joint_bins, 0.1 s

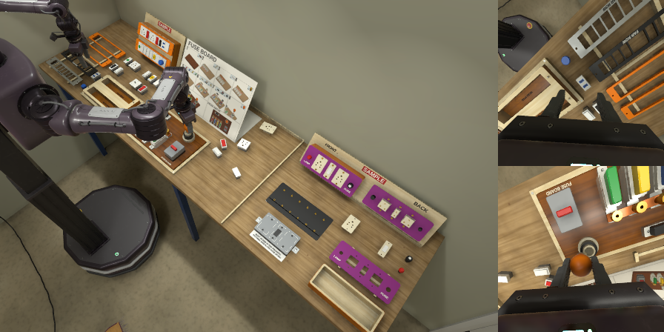R joints 96 58 -111 98 -74 1 -36, 476 -316 117, 0 -1 -100, 26 96 0, 37. L joints 97 71 -108 109 -78 -2 83, 421 343 131, 0 0 -100, 70 71 0, 58. Torso joints 817. Base. Camera -47 -1122 1270, 40 35 -85, 66 -75 0

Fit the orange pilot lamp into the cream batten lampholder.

124 124 128 126 131 126 130 0 128 128 128 128 128 128 128 135 128 128 128 128
